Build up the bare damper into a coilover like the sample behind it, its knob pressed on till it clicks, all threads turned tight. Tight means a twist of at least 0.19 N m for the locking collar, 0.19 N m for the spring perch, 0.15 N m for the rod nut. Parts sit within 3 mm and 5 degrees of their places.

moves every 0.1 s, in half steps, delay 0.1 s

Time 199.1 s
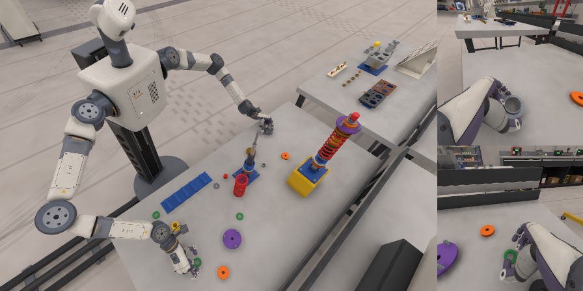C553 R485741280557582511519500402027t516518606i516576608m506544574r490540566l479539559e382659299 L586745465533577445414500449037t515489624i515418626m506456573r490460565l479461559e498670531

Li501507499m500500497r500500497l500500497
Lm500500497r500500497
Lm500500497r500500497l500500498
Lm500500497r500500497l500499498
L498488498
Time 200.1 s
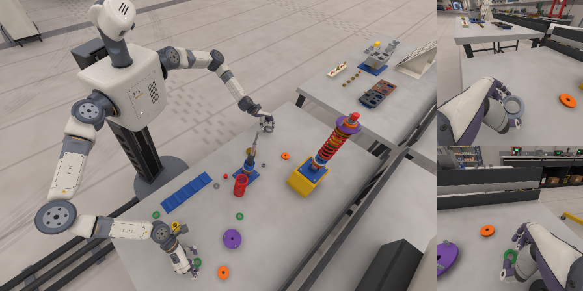C553 R485741280557582511519500402027t516518606i516576608m506544574r490540566l479539559e382659299 L584735462531577444412500452036t515488624i515419625m507456565r490459558l478459552e498666534

L466396433500520500500
L463392426500522500500
L461386424500522500500
L460388422500522500500
L460388422500522502500
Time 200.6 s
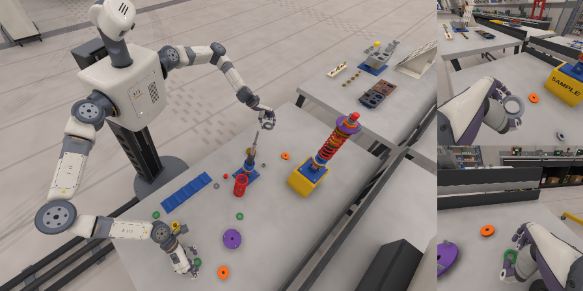C553 R485741280557582511519500402027t516518606i516576608m506544574r490540566l479539559e382659299 L575709445521577440406500467036t515488624i515419625m506455564r490459558l478459552e500657536

L462390422498522502500e525478481
L460390422498522500500e528480475
L460390420500522500500
L460392420500520500500
L460392420500520500500
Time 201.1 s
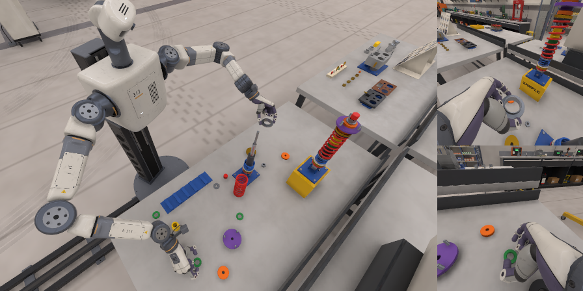C553 R485741280557582511519500402027t516518606i516576608m506544574r490540566l479539559e382660299 L565682425510577437401500484036t515488624i515419625m506455564r490459558l478459552e506652531

L457392417500520500500
L457394417500520500500e546480432
L456396412500518500500e548476422
L456400410500518500500e546472412
L455412408500514502500e543474407
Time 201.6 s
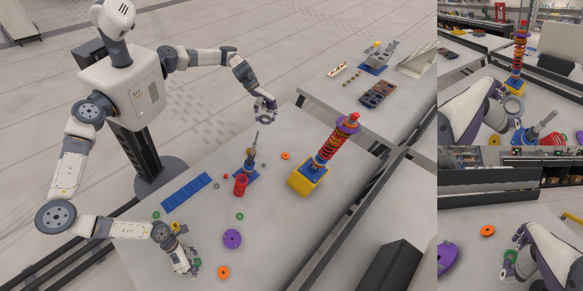C553 R485741280557582511519500402027t516518606i516576608m506544574r490540566l479539559e382659299 L554656405500577436400500500036t515488624i515419625m506455564r490459558l478459552e517649516

L453430408498510502500t501492500i500507500r500499500e536476403
L458472421498506500500e524490419
L471524445e510512455
L485576474500502500500
L495606493
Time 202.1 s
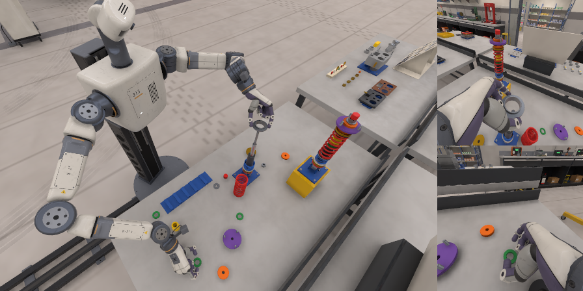C553 R485741280557582511519500402027t516518606i516576608m506544574r490540566l479539559e382659299 L545649386496577436400500507036t515488624i515418625m506455564r490458558l478459552e524645496

L500620500
L502622500
L500622500e481548520
L500620500
L500606502
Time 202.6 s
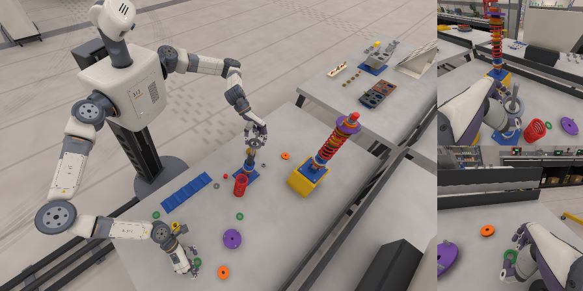C553 R485741280557582511519500402027t516518606i516576608m506544574r490540566l479539559e382660299 L545678386495576436400500508036t515487624i515418625m506455564r490458558l478459552e521658500

L500582502
L500550500
hold
hold
hold
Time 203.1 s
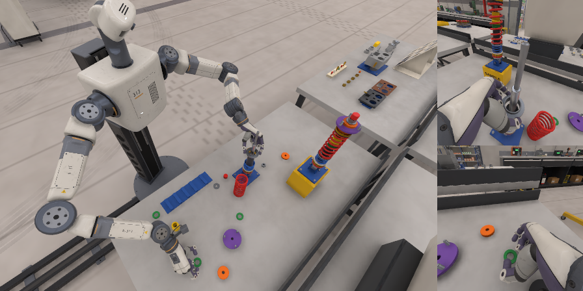C553 R485741280557582511519500402027t516518606i516576608m506544574r490540566l479539559e382660299 L545692386495576436400500508036t515487624i515418625m506455564r490458558l478459552e517666502

L498506500
L498516500
L498534500
L500548500
L500566500e487524501
L500572500e487526501
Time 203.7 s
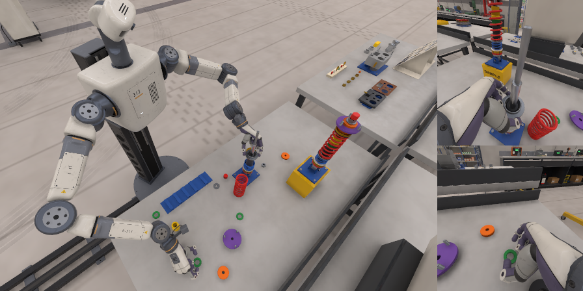C553 R485741280557582511519500402027t516518606i516576608m506544574r490540566l479539559e382660299 L544698386495576436400500508036t515487624i515418625m506455564r490458558l478459552e516669502

L500564500e488522499
L500546500
L500526500
L500520502
L500510500
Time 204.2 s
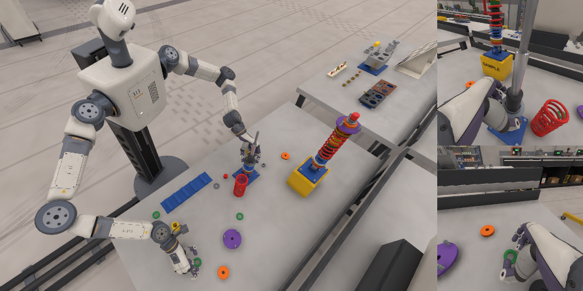C553 R485741280557582511519500402027t516518606i516576608m506544574r490540566l479539559e382659299 L544712386495576436400500508036t515487624i515418625m506455564r490458558l478459552e513674502

L500504500
L500500500
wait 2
Lt500497500i501504500
Lt501500500i500501500
Lt500502500i500498500
Lt500504500i500496500
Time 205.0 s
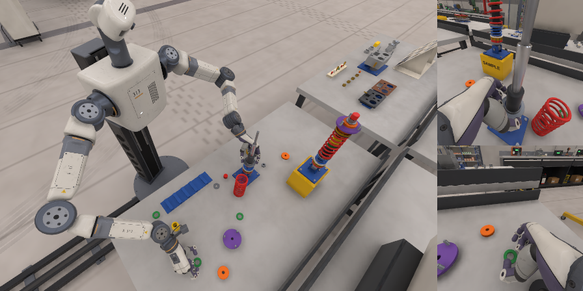C553 R485741280557582511519500402027t516518606i516576608m506544574r490540566l479539559e382659299 L544713386495576436400500508037t515489624i515417626m506455564r490458558l478459552e513674502

Lt500508500i500492500m500501503r500500502l500500502
Li500494500m500501505r500500503l500500503
Lt500504500m500500506r500500504l500501503
Lm500500506r500499503l500500503
Lm500500505r500500502
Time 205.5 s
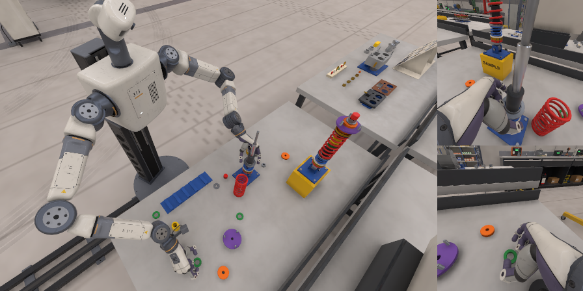C553 R485741280557582511519500402027t516518606i516576608m506544574r490540566l479539559e382659299 L544713386495576436400500508048t515496624i515410626m506456569r490458561l478459555e513674502

Lr500500502l500500502
hold
Lr500500502
Lr500501501l501500501
R500502500 L501500504r500501501
R500518502 L502498521r500501501l501501501
R500534502 L505494544
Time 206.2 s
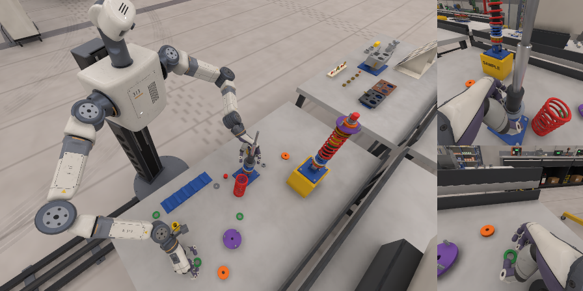C553 R485741280557582511519500402027t516518606i516576608m506544574r490540566l479539559e382659299 L544713386495576436400500508048t515496624i515410626m506456574r490458565l478460558e513674502

R498542502 L516496565504496499500r500501501
R500536500t501505500i501495500 L530502576506494499500
R500522500 L555516578510490500500e496470546
Ri501495500 L573526576512488501500e499472534
R500502500i500495500 L572526563510490500500e499478522
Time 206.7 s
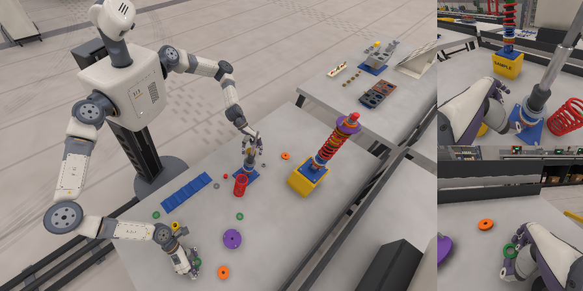C553 R485749280557582511519500402021t517521606i517572608m506544574r490540566l479539559e384664301 L550713401498579438400500504048t515496624i515410626m506456574r490460566l479461559e511670513

Ri500495500 L552520544506494499500
Rt500503500i500495500 L527510524
Rt499501499i500499499
Rt500503498i501497498m500500497r500500497l500501498
Rl501500497
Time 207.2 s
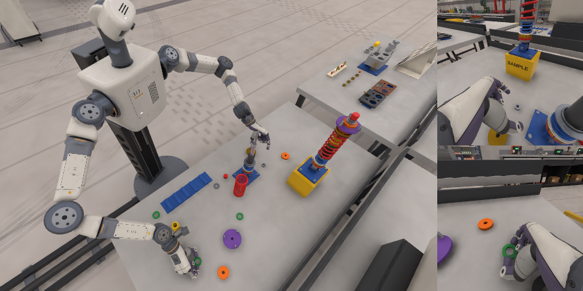C553 R484749280557582511519500402018t517522607i517568608m506544574r490540566l479539559e384664301 L561717411501582442400500499048t515496624i515410626m506456574r490460566l479461559e511666517

Rt500504499i501495499m500500497r500500497l501500497
Rm500500497r500500497l501500498
Rm500500497r500500497l500500498
Rm500500497r500500497l500500498
hold
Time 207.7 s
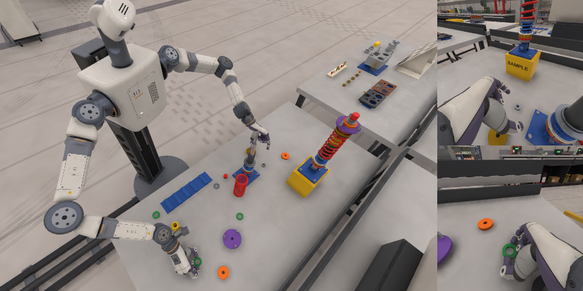C553 R484749280557582511519500402018t517523607i517568608m506544569r490540561l479539555e384664301 L561717411501582442400500499048t515496624i515410626m506456574r490460566l479461559e511667517

Rm500500497r500501498l500501498
hold
hold
Rm500500498r499501498l500501499
L500502500
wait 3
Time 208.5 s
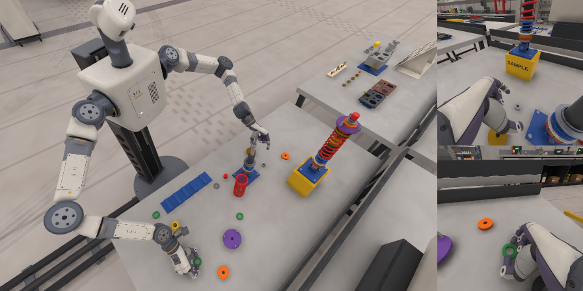C553 R484749280557582511519500402018t517523607i517568608m506544564r490542557l478541552e384664301 L561717411501582442400500499048t515496624i515410626m506456574r490460566l479461559e511667517

R503480505
R506458511
R515436526500498500500
R524428540500494502500e498468489 L500500500
R540416562500492500500e511464488
R546408578500490500500
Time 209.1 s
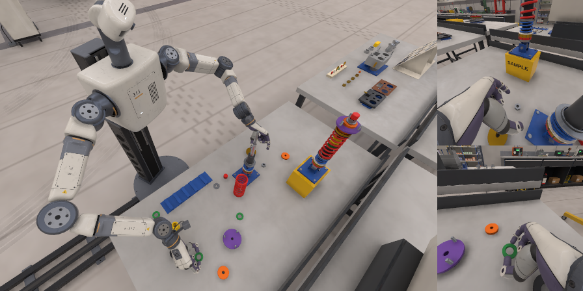C553 R488736286556582512521500402018t517523607i517569608m506544564r490542557l478541552e383658299 L561717411501582442400500499048t515496624i515410626m506456574r490460566l479461559e511667517

R552404589500490500500
R553404594500488500500
R557404594500488500500
R557406594500488500500e554480498
R557408594500488500500e564478500
